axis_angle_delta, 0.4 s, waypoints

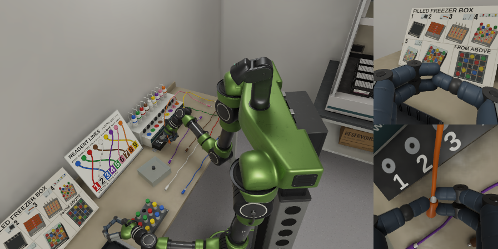R 431 -553 845, 19 -13 -97, -86 -51 -10, 5, tips 0 -15 128, 12 7 130, -12 6 130. L 689 91 953, 100 -9 -2, -9 -99 -7, 0, tips 0 5 128, 12 -4 131, -12 -4 131. Base. Camera 234 731 2121, 4 -75 -67, -100 1 -7

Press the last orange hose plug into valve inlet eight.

right position: -1.3 -0.5 0.0; rotation: -0.08 0.24 -0.97 2.1; gripper: 0.0; thumb: 0.0 1.8 -1.3; index: 0.0 -1.6 -1.0; middle: 0.0 -1.5 -1.0
left position: 0.0 0.0 0.0; thumb: 0.0 0.1 0.0; index: 0.0 0.1 0.0; middle: 0.0 0.1 0.0
base: 0.0 0.0 0.0
